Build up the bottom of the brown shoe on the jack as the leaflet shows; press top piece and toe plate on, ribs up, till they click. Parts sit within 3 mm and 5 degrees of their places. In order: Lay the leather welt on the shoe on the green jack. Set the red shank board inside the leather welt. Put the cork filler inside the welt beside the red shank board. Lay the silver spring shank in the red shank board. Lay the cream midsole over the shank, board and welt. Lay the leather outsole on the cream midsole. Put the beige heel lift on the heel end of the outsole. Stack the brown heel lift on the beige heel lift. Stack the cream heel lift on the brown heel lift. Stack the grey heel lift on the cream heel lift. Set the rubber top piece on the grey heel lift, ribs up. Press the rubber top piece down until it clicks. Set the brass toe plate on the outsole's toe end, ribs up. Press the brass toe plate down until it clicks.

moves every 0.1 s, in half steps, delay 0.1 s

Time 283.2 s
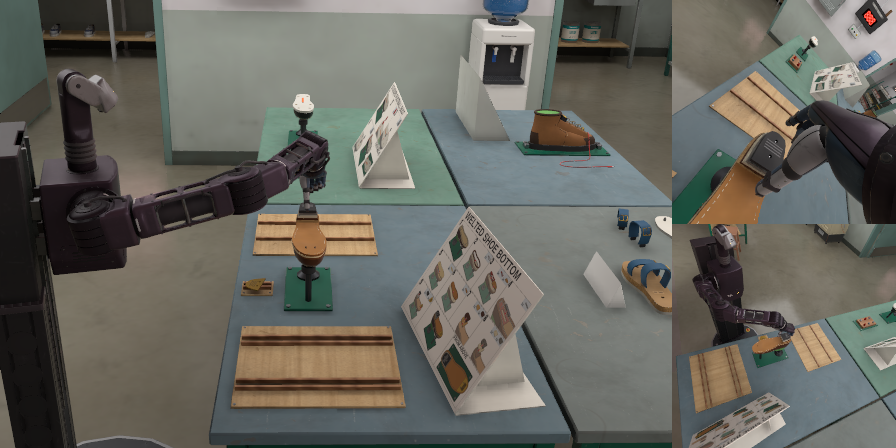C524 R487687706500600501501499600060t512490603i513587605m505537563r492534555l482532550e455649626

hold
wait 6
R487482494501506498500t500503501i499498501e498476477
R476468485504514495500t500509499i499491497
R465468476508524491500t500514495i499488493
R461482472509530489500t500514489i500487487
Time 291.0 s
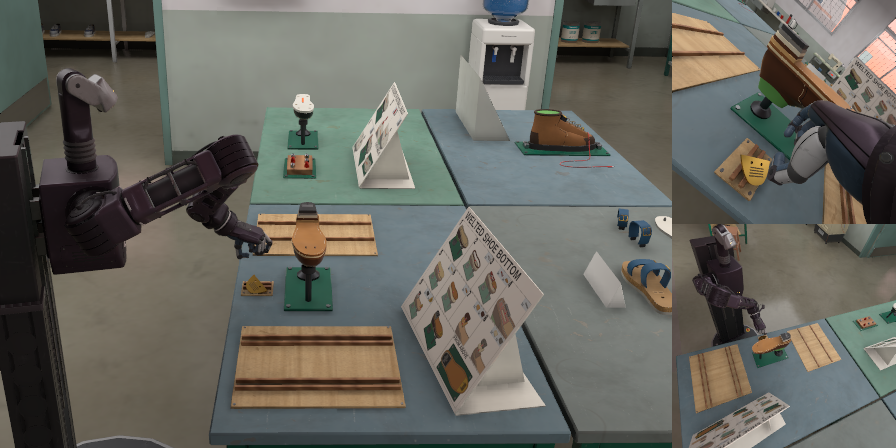C524 R455714681515598514596482521014t514520590i515556591m505537556r491535550l482534545e449631624

R509462492503472484500t501503500i500496501r500499506
R504480495t500504500i500496500
Ri500495500
R499500502500498500500t500503500i501495500
Rt500503500i500495500
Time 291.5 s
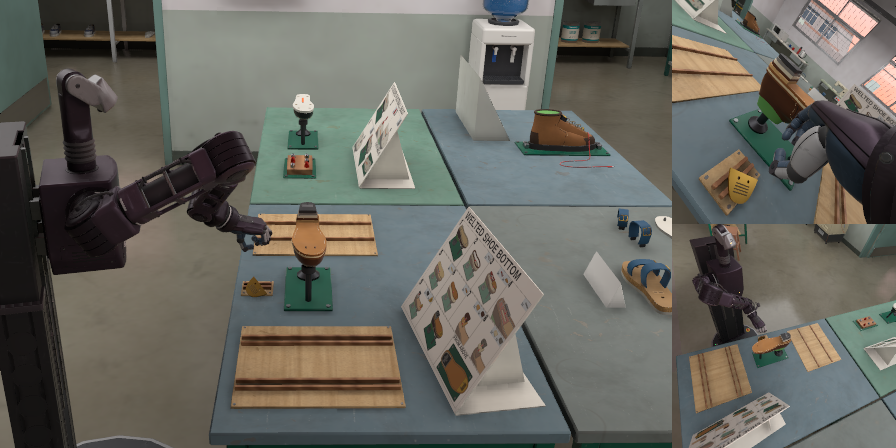C524 R457709680520596518591475532006t514525590i515551592m505536562r491534556l482533550e449628619

R499500502500500500500t500503500i500495500
Rt500498500i500495500
Ri501495500
Rt500502499i500498499r500500499
Rt500503500i500498499r501500500
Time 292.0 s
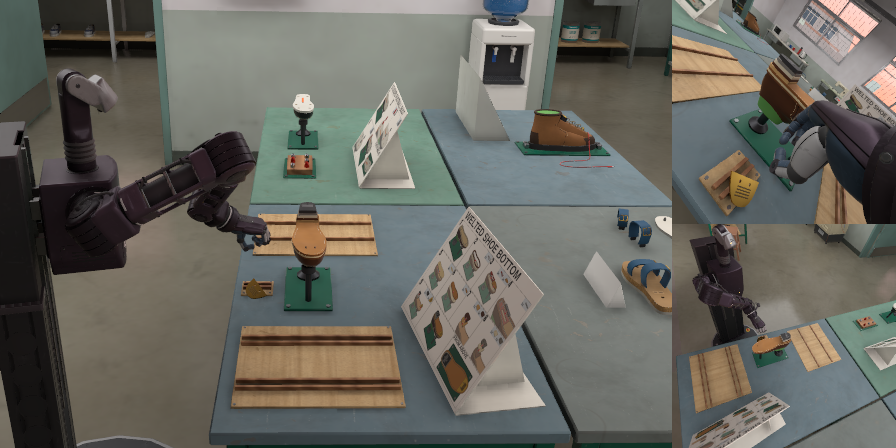C524 R457709680520596518591475533002t514525590i516543592m505536562r491534555l482533550e449628618

Rt500504501i500499500
Rt500494500i498515500
Rt499483501i497527500
Rt498481501i497525500r499500500
hold
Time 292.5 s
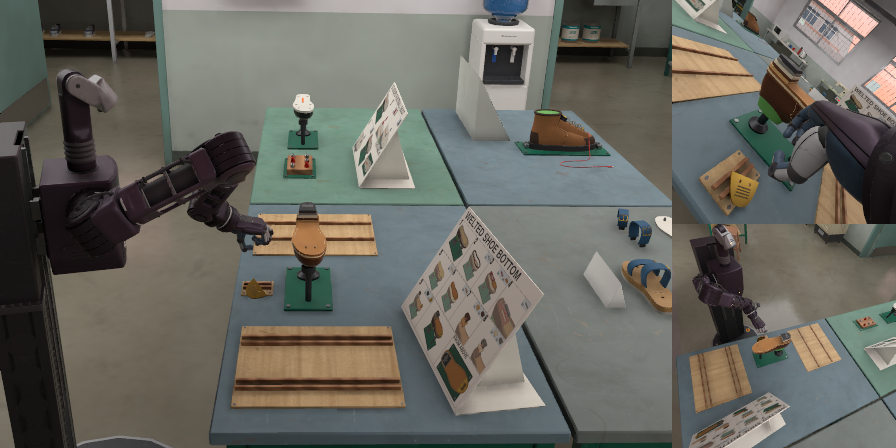C524 R457709680520596518591475533019t514518591i514561592m505537562r492534555l482533550e449628618

hold
hold
hold
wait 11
R492490494503496503500
R488486490507490504500
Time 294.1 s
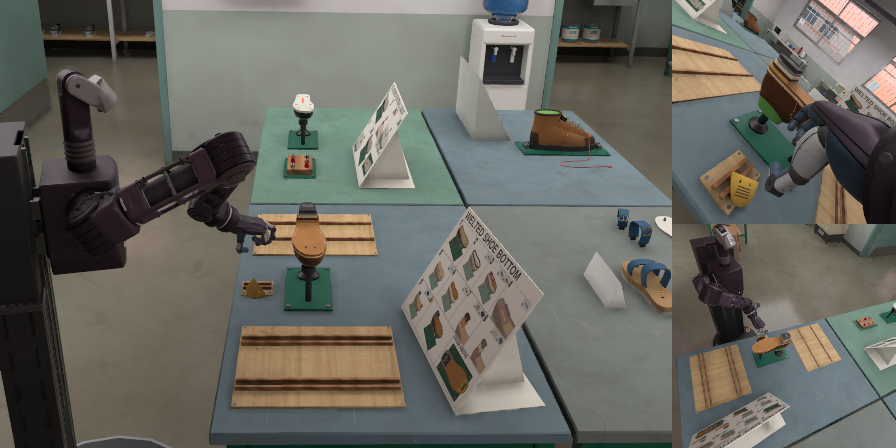C524 R457708680519596519591475533032t513509592i513570592m505537562r491534555l482533550e449628617

R486506486512484508500
R488534487514480509500e528556440
R492556491517478511500e538594424
R497562495518476513500e533614415
R498564496518476513500e521616413
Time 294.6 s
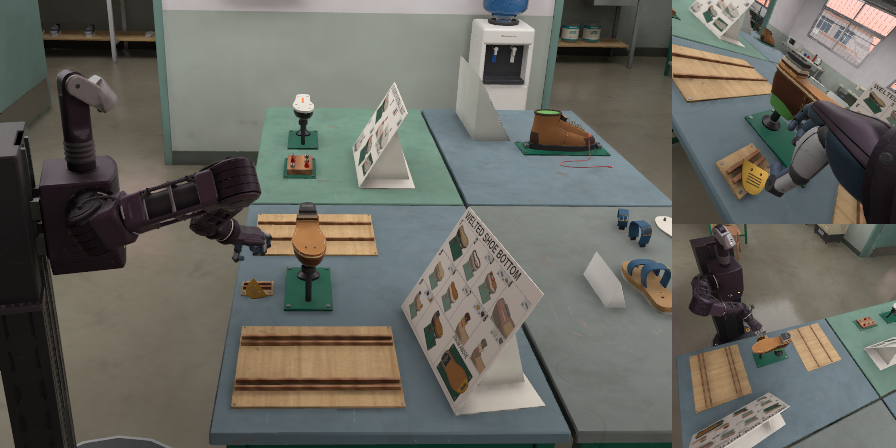C524 R454716677507594532587478545032t512509592i513570592m505537562r491534555l482533550e455642602

R498564496515478513500e509606421
R498560499511484509500e501590449
R500554500e499580467
R499542502e500556484
R499528502
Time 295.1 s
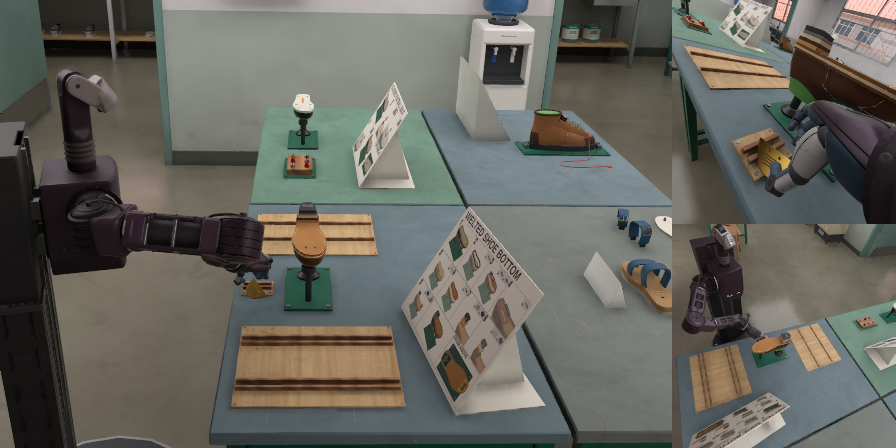C524 R454729677497592539582480553032t512509592i513570592m505537562r491534555l482533550e456661591

hold
hold
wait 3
R499512502
R497524500
R497532500
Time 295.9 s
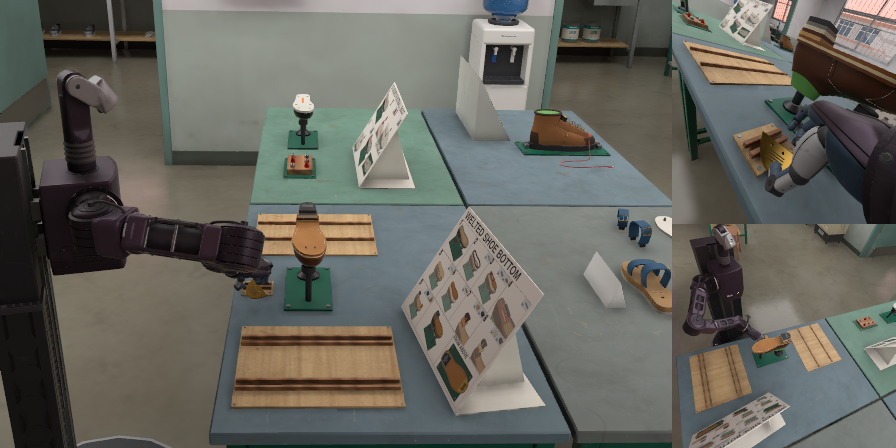C524 R454733677497592540582480553032t512509592i513570592m505537562r491534555l482533550e456667591

R499530502
R499522502
R499514502e499512502
Re500502500
hold
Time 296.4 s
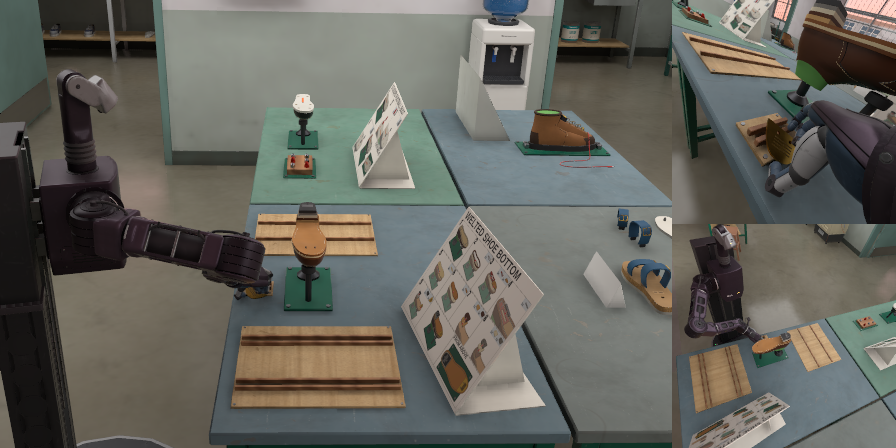C524 R454738677497592540582479553032t512509592i513570591m505537562r491534555l482533550e456671591

R499502502500500500500
Ri500500501
hold
Rt501505499i501495500
Ri500495500
hold
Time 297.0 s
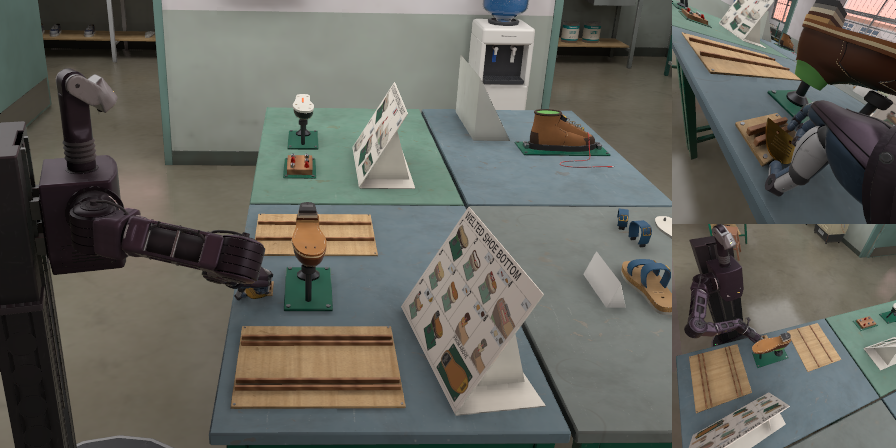C524 R454738677498592540582479553028t513512591i513567591m505537562r491534555l482533550e456671591

Rt500505499i500495500
Ri500495500
Rt500503500
Rt500498500i500500501
Rt500501500i500497500m500500499r500500499
Rt500502499i501496499m500500497r500500497l500500498
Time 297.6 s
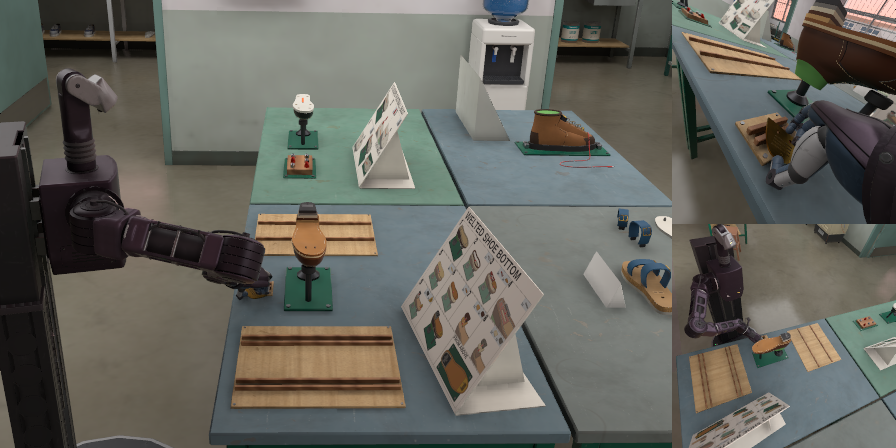C524 R454739677498592540582479553023t513515590i514563591m505537561r491534554l482533549e456671591

Rl501500498
Rt500504499i501495499m500500497
Rm500500497r500500498l501500498
Rr500500498
Rm500500497r500500498l500500498
hold
Rm500500498r500501498l500500498
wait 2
R497500503e493524486
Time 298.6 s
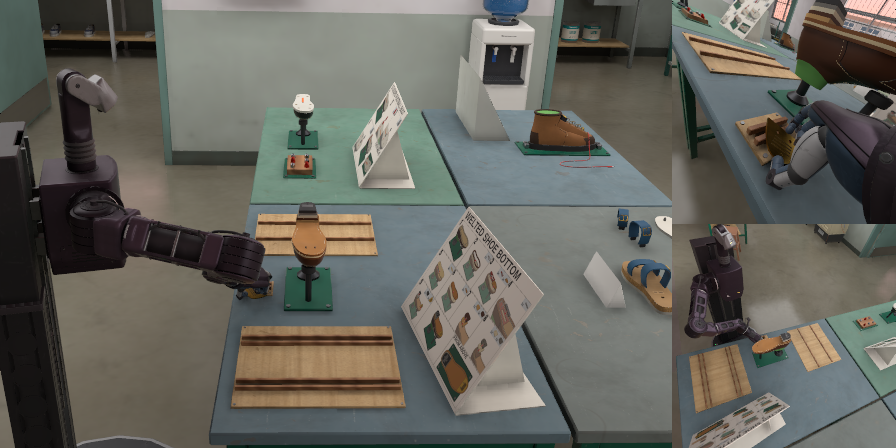C524 R454739677497592540582479553022t513515590i514563591m505537555r492534549l482533545e456671591

Re485550469
Rm500501499r500501499l500501499e477568459
Re473570461
Re469570466
Re466570472
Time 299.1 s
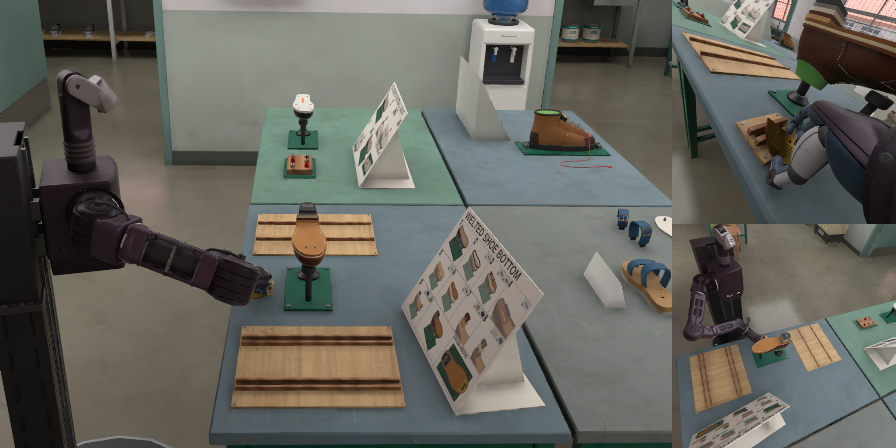C524 R454738677497592540582480553023t513515591i514563591m505538554r492535548l482534544e451685583

Re463572476
Re461568481
R499500502
R499498502e487520494
R499494502
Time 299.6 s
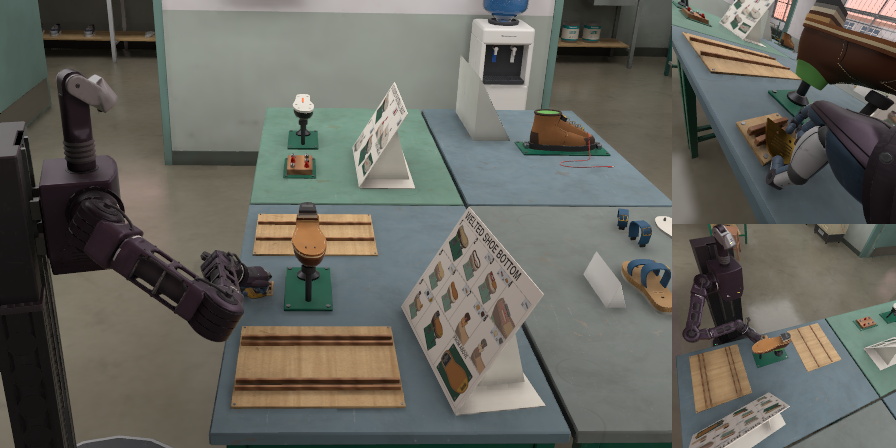C524 R454738677497592540582480553023t513515591i514563591m505538554r492535548l482534544e444697580

R499492502
R499484502
R499476502
R502462501495496496500
R502448501491490492500
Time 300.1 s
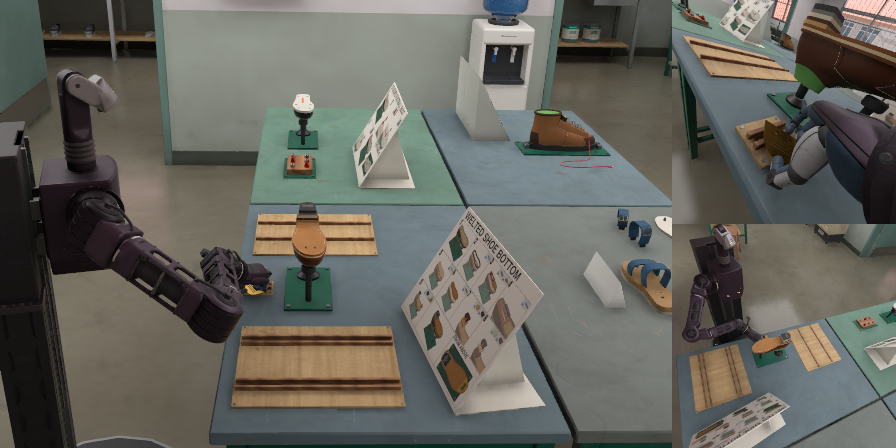C524 R454735677497592540582479553023t513515591i514563592m505538554r492535548l482534544e445695580

R502438501485486487500
R500436503481484482500
R502438501480482478500e528438516
R506438500481482473500
R508436496482482472500
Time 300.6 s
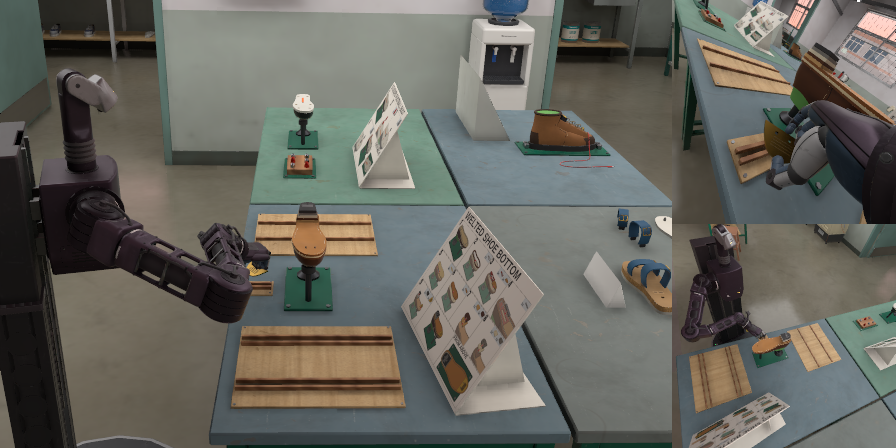C524 R455722676505596529573477564023t513515591i514563592m505538554r492535548l482534544e450685582

R512434495484480473500
R521430491487474476500
R527428486488470480500
R537430481489468485500
R545434478489466488500
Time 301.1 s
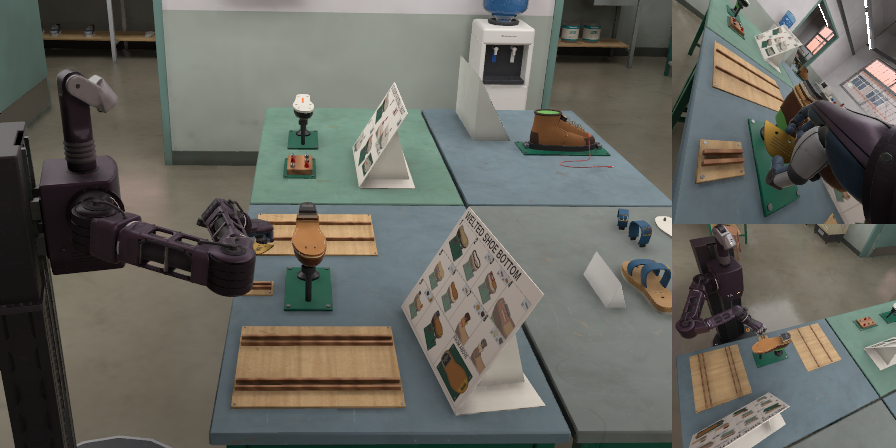C524 R461704673522596519551472581023t513515591i514563592m505538554r492535548l482534544e452667578

R555442476488464492500
R559450474486466498500e484438473
R559462474485468506500e489446488
R558468475484470513500
R556476477485472518500
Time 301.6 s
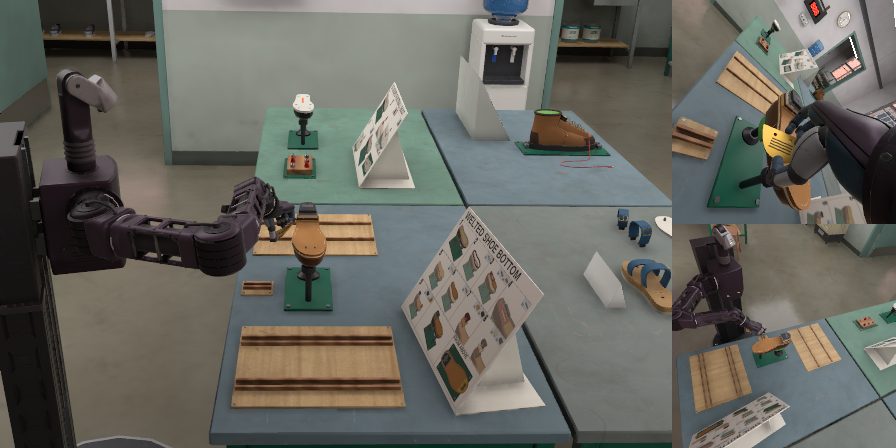C524 R473693668520597515527480594022t513515590i514562592m505538554r492535548l482534544e449655573

R556480477483472520500
R553492477482472519500
R551502477484472516500
R541522482488478511500t501503500i500496499r500501500
R527540489490484505500t501505499i500495498
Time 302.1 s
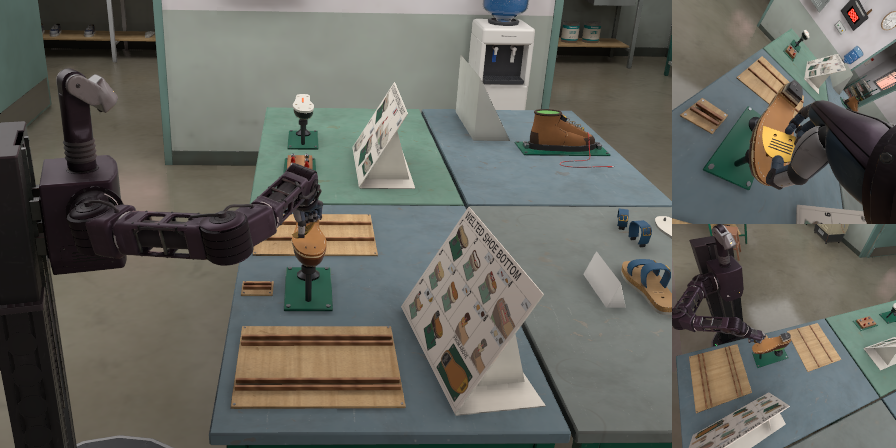C524 R487690661503600504506496600022t513515590i514562592m505538554r492535548l482534544e452654580

R512540495493490502500
R501530498
R497516500
hold
Ri501496500
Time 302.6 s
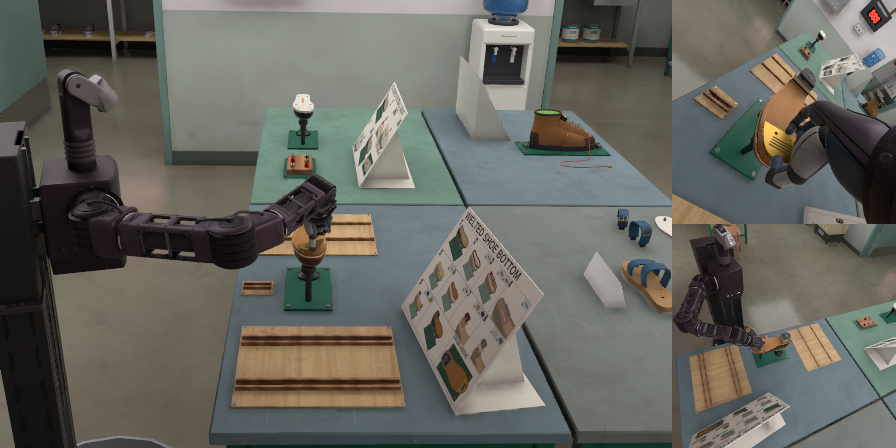C524 R490697659500600500498500600019t514517590i514560591m505538554r492536548l482534544e454658584

Rt499502500
Rt500502501i500497502m500499508r500498507l500499507
Rt500503501i500497501
Rt501503501i500496501
Rt500504500i500495500
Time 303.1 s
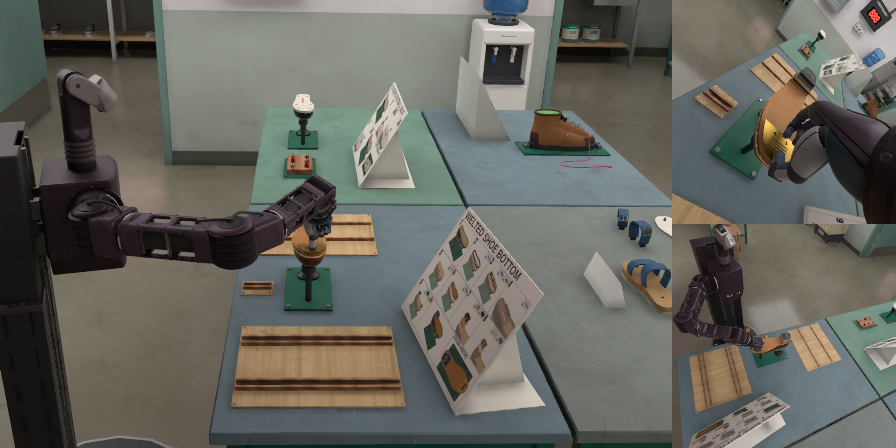C524 R490697659500600500499500600010t514522591i515554592m505536561r492534554l482533549e454658584

Rt500504500i500495500m500500501
Ri501495500
Rt500503500i500495500
Ri500495500
Rt500498500i501495500
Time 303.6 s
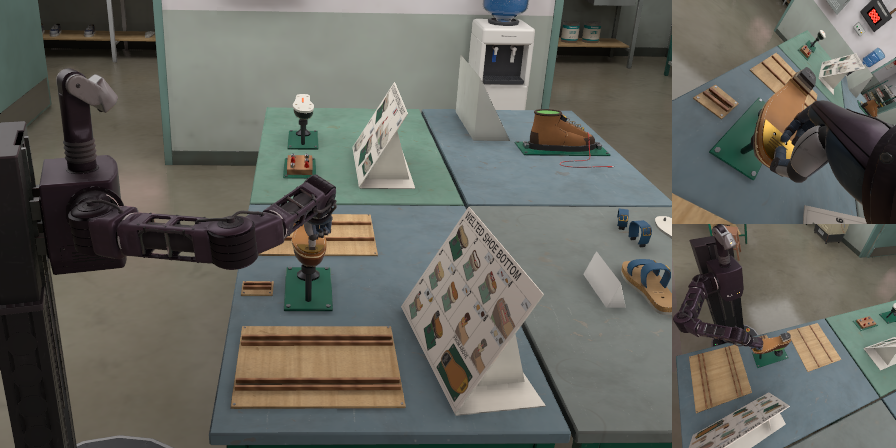C524 R490697659500600500499500600001t514528591i515546592m506536562r492534555l482533550e454658584

Rt500498500i500500499
Rt500494501i499507501
Rt499488502i497518501
Rt498484501i497523501
Ri498518499
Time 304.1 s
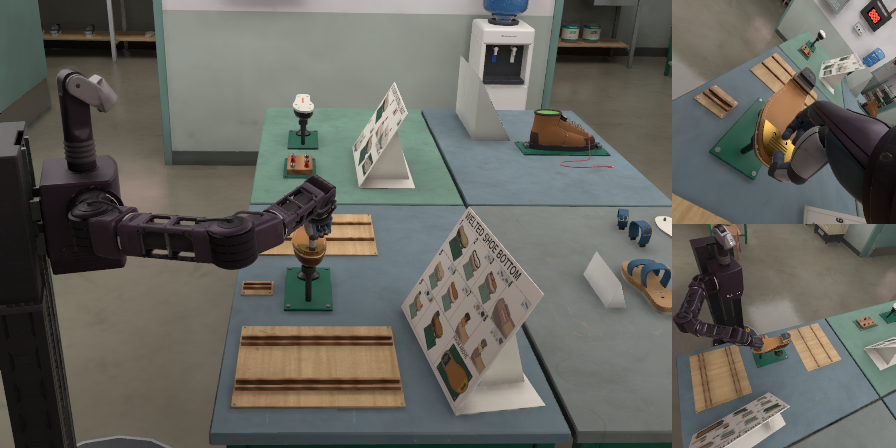C524 R490697659500600500499500600020t513516592i514560593m505536562r492534555l482533550e454658584

Rt499493499
hold
hold
Rt500499500
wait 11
R499492502
R497484500
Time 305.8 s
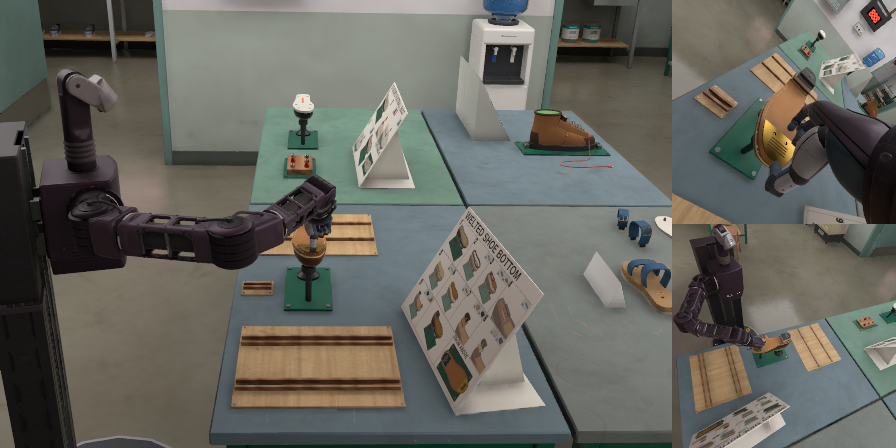C524 R490697659500600500499500600032t513509592i513570592m505536562r492534555l482533550e454658584

R496478502
R496478502
hold
R499494502
hold
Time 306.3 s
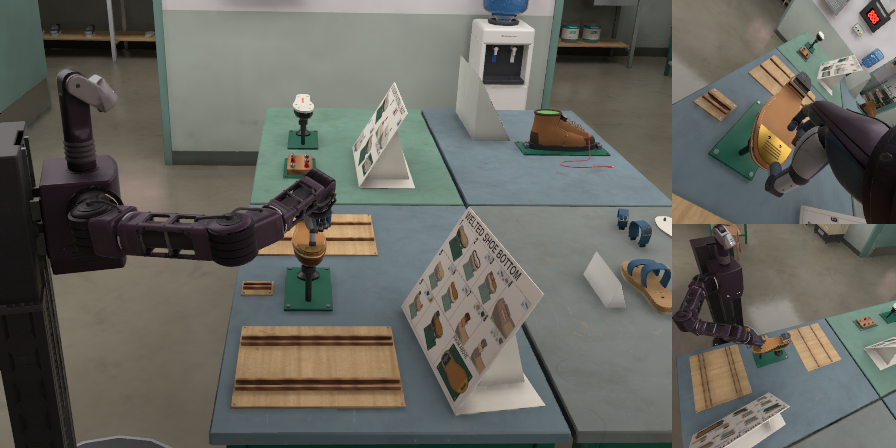C524 R490694659500600500499500600032t513509592i513570592m505536562r492534555l482533550e454657584

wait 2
Rt500500501i500501502m500500501
Rt501497506i501505508m499501510
Rt503490511i503512512m498512529
Rt502485511i506516510m499537540
Rt500485505i505512504m501549531
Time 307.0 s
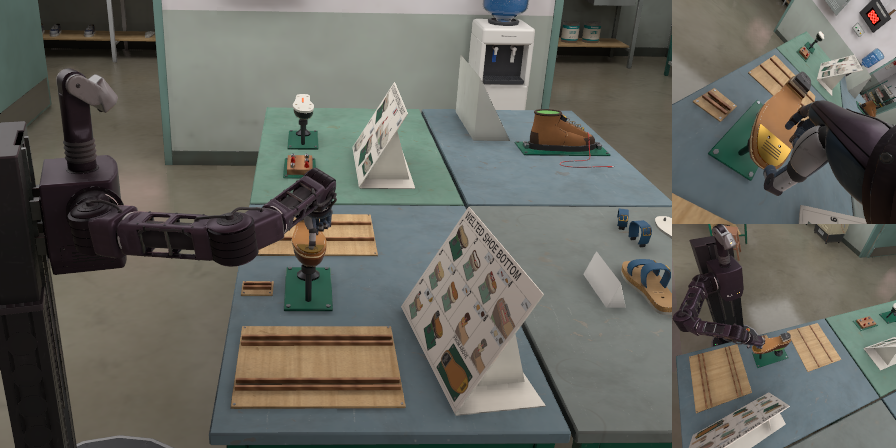C524 R490694659500600500499500600054t515499603i515583604m504547592r492534555l482533550e454657584

Rt499492501i505506500m501536514
Rt498495499m501523501
hold
Rt499499500
hold
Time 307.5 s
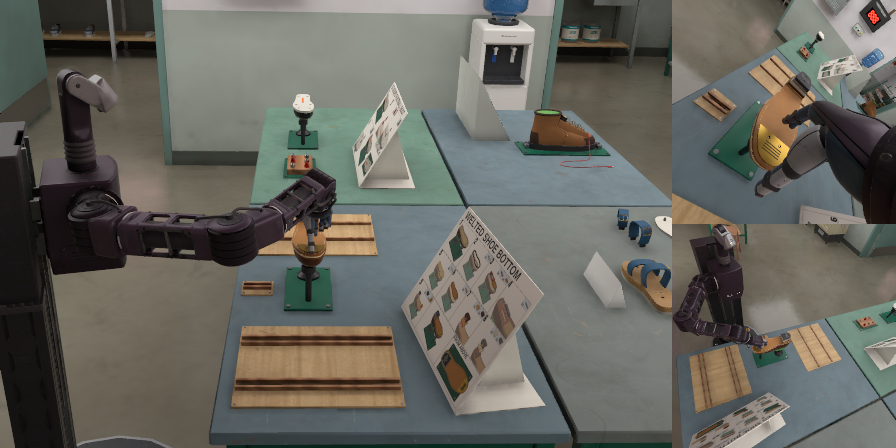C524 R490694659500600500499500600081t513489603i520586605m505590605r492534555l482533550e454657584

hold
R496498492
R496496481
R494498466
R494500458
R494504458
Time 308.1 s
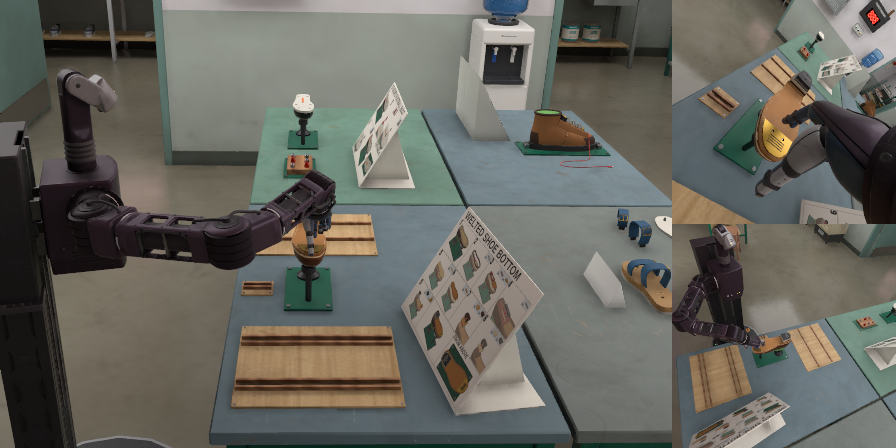C524 R490693655500600500498500600081t513490603i520586605m505590605r492534555l482533550e453657581

R494504464
R495508478
R496512489
R497514497500500500500
R497516500
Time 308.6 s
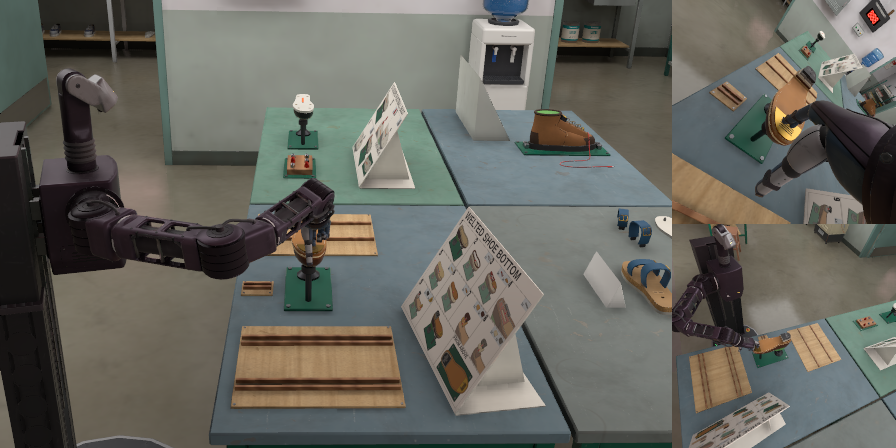C524 R489696648500600500499500600081t513490603i520586605m505590605r492534555l482533550e450659575

R497518500
R499524502
R499528502i500504499m501499502
R500532503i500504498
Ri500504499
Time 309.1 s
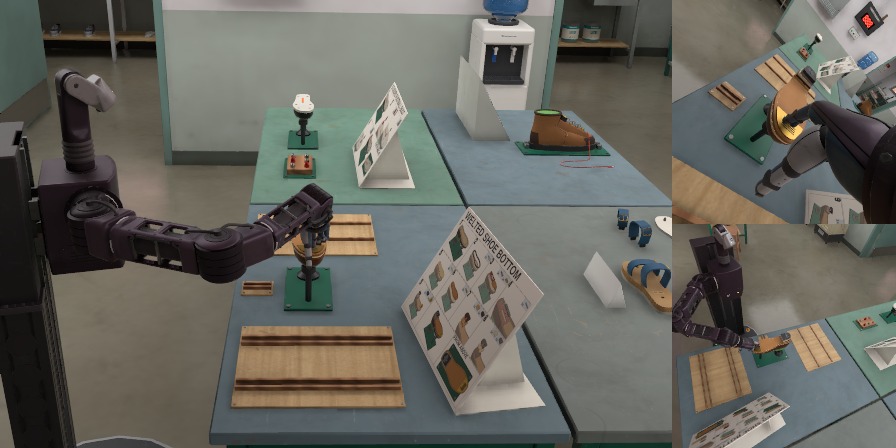C524 R489697648501600503499497600081t513490603i520588605m505591603r492534555l482533550e450660574

R500530503i500503499m501497503
hold
Ri500499501m501497504
Rm501496504
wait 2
R499512504m502496504e504490508
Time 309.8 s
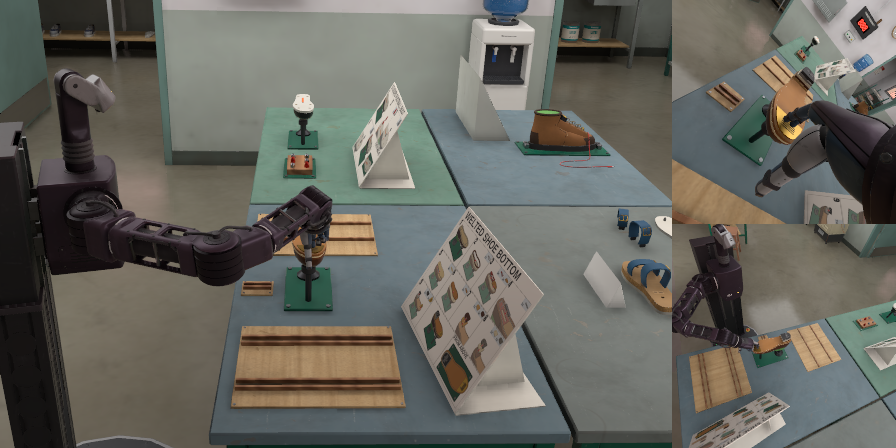C524 R489697648502600505499495600081t513490603i520590604m505591604r492534555l482533550e449661573

R499496504m502495504e505478512
R499486510
R500484518
R500488537494502500500m501498500
R500496555m499502498
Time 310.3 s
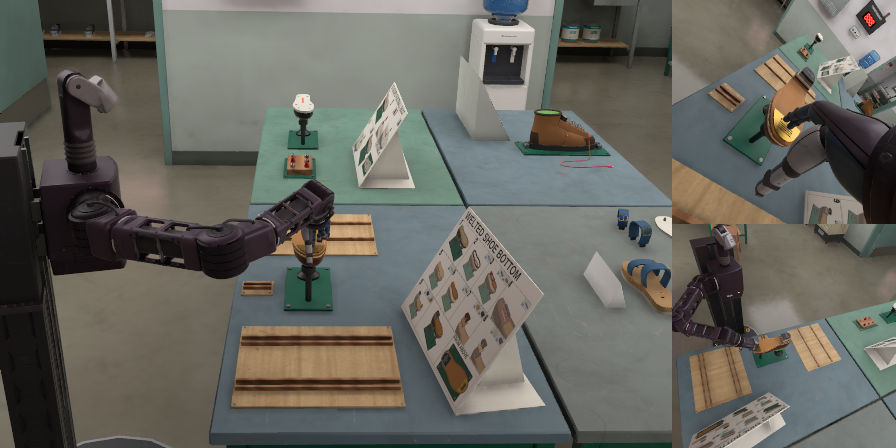C524 R490694650500600501499499600081t513490603i520590604m507586608r492534555l482533550e451658577

R500502555m499503497
R501504543500502500500
R499502523
hold
hold
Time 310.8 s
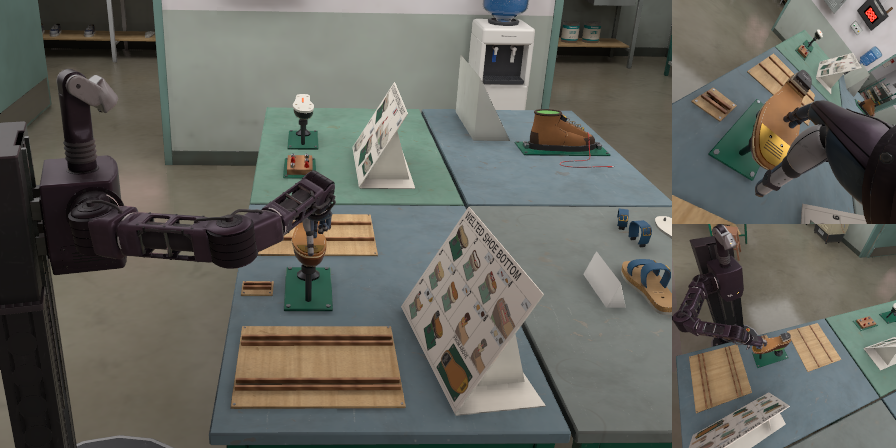C524 R490695659500600500501500600081t513490603i520590604m506589605r492534555l482533550e454657583

hold
hold
Ri498500500m499488500
Ri495500500m498465490
Ri494499500m499453470
Ri495499500m500462460
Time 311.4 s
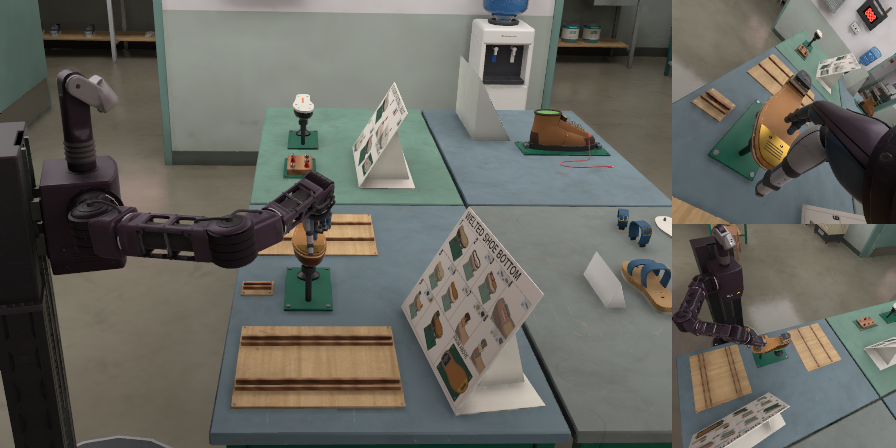C524 R490695659500600500501500600070t513490603i516590604m504555595r492534555l482533550e454657583

Rm501482468
hold
hold
hold
Rt500508500i500492500
Rt500511497i500489497
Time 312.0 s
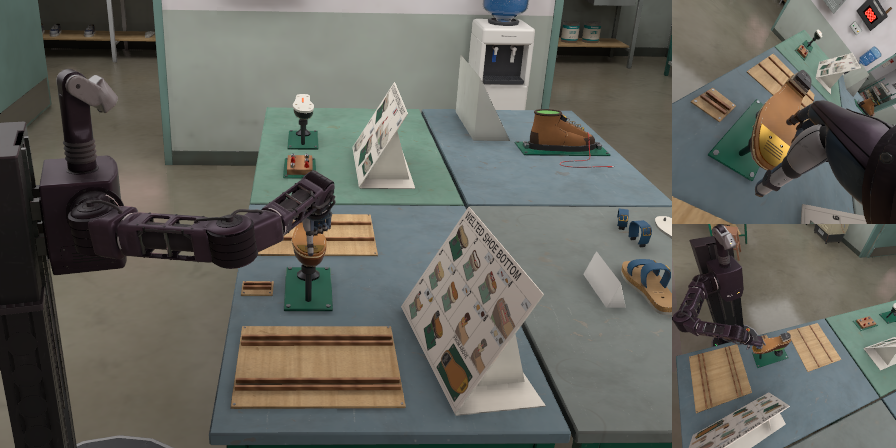C524 R490695659500600500501500600060t513490603i513589604m505537563r492534555l482533550e454657583

Rt500512494i500488494
Rt500513487i500488487
Rt500511490i500490491
Rt500503499i500498500m500500499r500500499l501500499
Rt500499499i500498498r500500501l501500500
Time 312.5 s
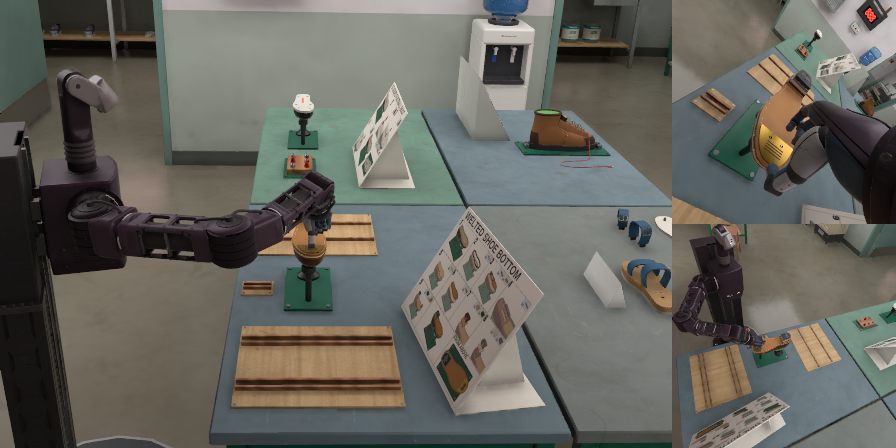C524 R490695659500600500501500600032t513509593i513569593m505537563r492534555l482533550e454657583

Rt500500499i500500499r499500500
Rt500504497i501496497m500500498r500500499l500500499
Rt500500498i500499498m501500500r500499500l500499500
Rt500500499i500501500r501500500
Rt500505498i500497498m500500499r500500499l500500499
R499502502t499499500i500499499m500500501r500501500l500501500
R499508502t500502500i501496499m499500500l500501499
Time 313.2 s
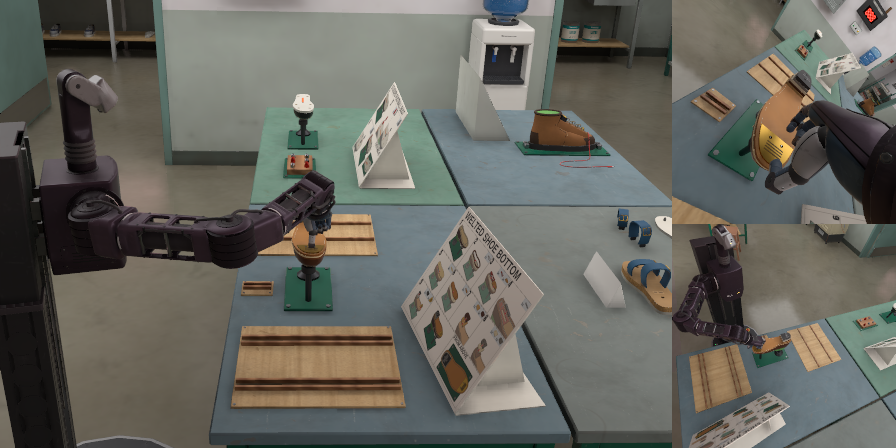C524 R490695659500600500501500600026t513513591i513565591m505537561r492534554l482533549e454658583

R499518502t500499500i500501501m500500501r500500501l500500501
R497526500
R497526500i499502500
R497518500
R499508502
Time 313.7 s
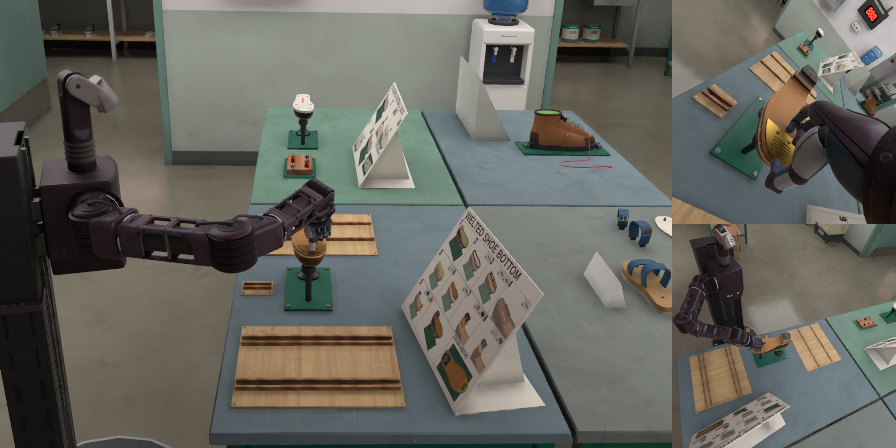C524 R490700659500600500501500600027t513512591i513566591m505537562r492534555l482533550e454660583

hold
hold
Rt501506500i501495501
hold
hold
Rt500499500i500499500
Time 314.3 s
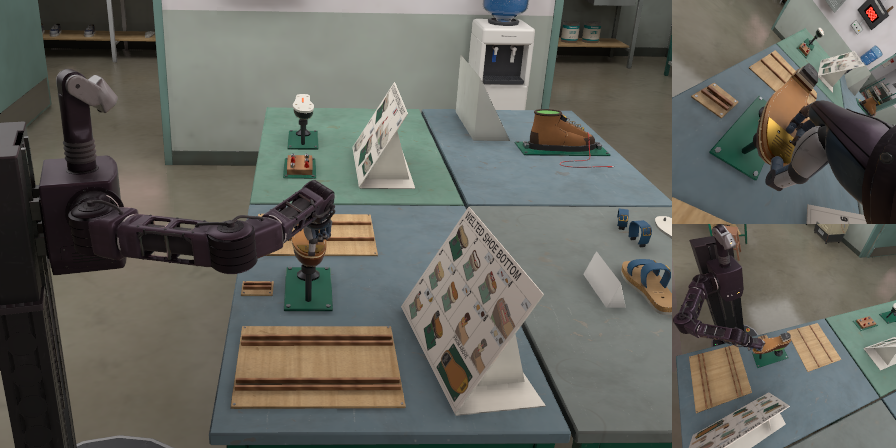C524 R490700659500600500501500600023t514515591i514564592m505537562r492534555l482533550e454660583

Rt499502499i500497499m500500499r500500499l500500499
Ri500496498m500500497r500500497l501500498
Rt500504499i500495499
R497500500m500500497l501500498
Rm500500497r500500498l500500498
R499498502i501495499r500500498l500500498
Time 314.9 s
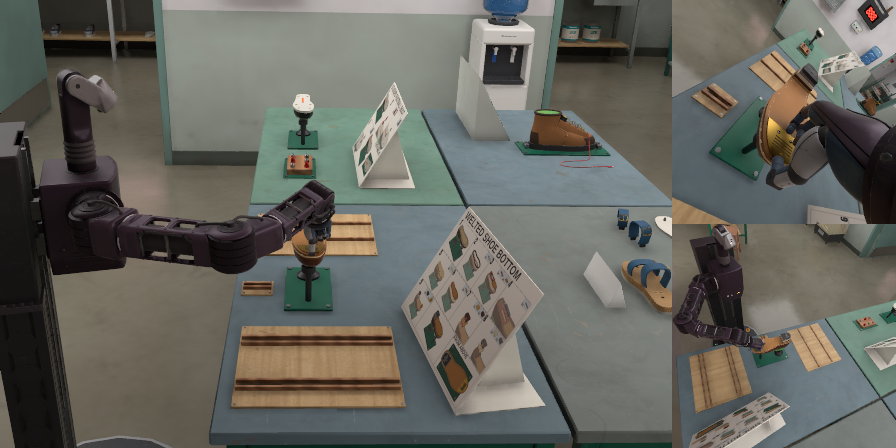C524 R490700659500600500501500600022t513515590i514563591m505537559r492534553l483533548e454660583

R499496502m500500497r500500498l500500498
R499494502
Rm500500498r500501498l500501498
hold
R496496502
hold
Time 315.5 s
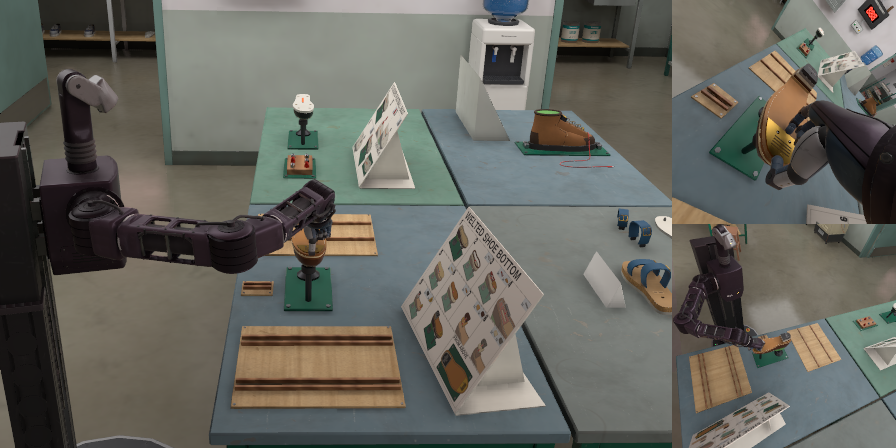C524 R490700660500600500501500600022t513515591i514563592m505537555r492534549l482534544e454660583

Rt500504499m500501499r499501499l500501499
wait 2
Rt500502499i500498499
Rt500500499i500501500m500499501r501499501l500499501
Rt500498500i500502500
Rt499496500i500505500
Rt498494501i499506500m500500502r500500501l500500501
Rt499496500m500500504r500500503l500500502
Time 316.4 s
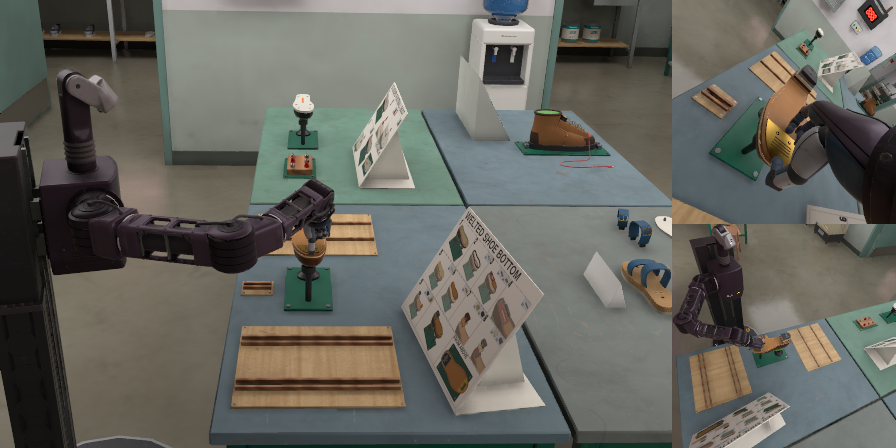C524 R490699660500600500501500600025t513513591i514565592m505537555r492534549l482534545e454660583

Rt500498500m500500505r499500503l500500503
Rm500500505r499500504
R497494500m500500504r500500504
R497482500r500499502l500500501
R497466500r500500501l500500501
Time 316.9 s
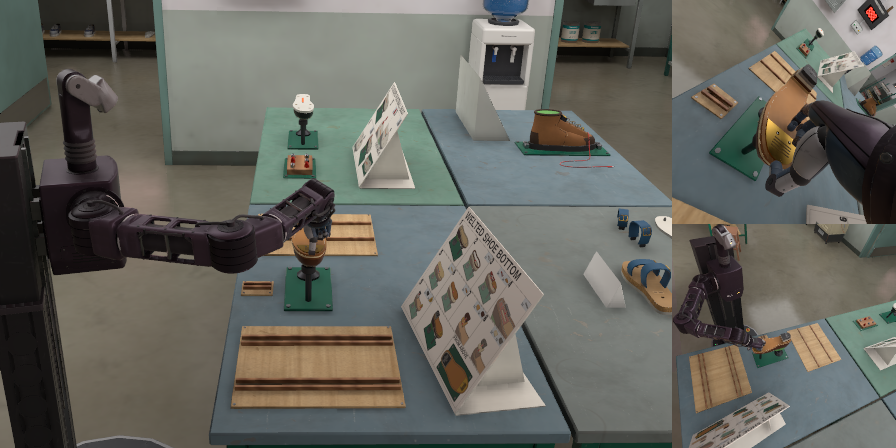C524 R490699660500600500501500600031t512509591i513569592m505537561r492534554l482534548e454660583

R496452502r500500501l501499502e497470500
R488436498501500496500
R475422492505500488500
R460418485507500482500
R447424479511500475500
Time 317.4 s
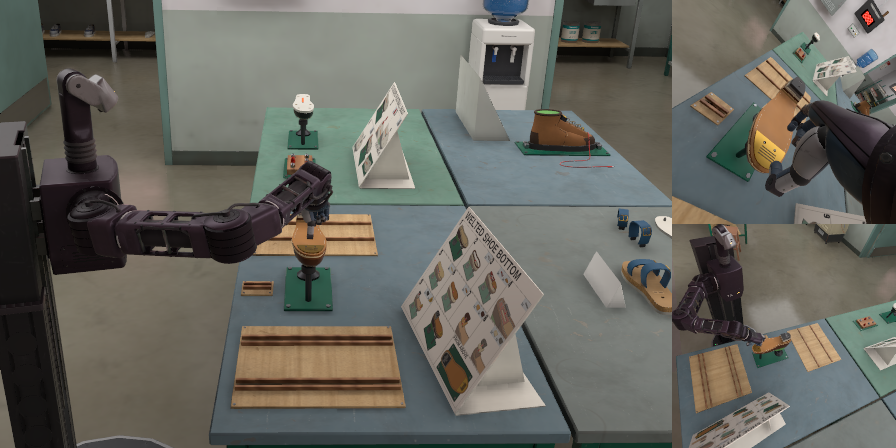C524 R488685658505600502501498600031t512509591i513569592m505537562r492534556l482533550e451652578

R441436477512500473500
R444448476512500476500
R453460481510500479500
R462470486507500485500
R475480492505498488500
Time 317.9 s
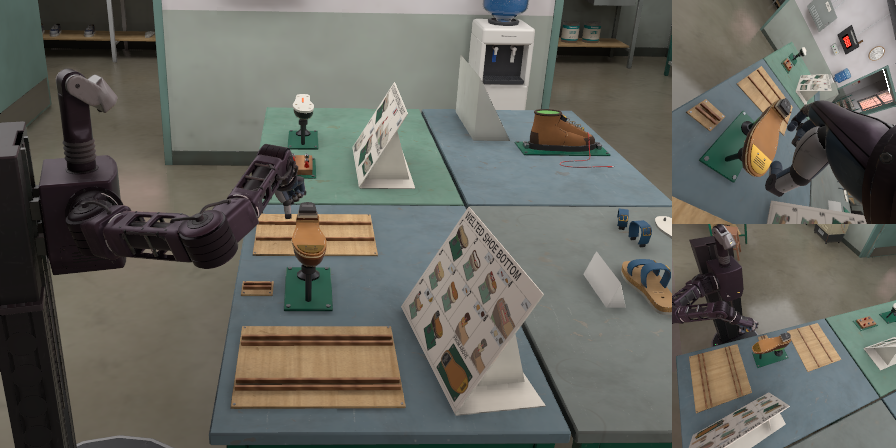C524 R477672653523597511500489599031t512509591i513569592m505537562r492534556l482533550e444649567

R487490497
hold
hold
hold
hold
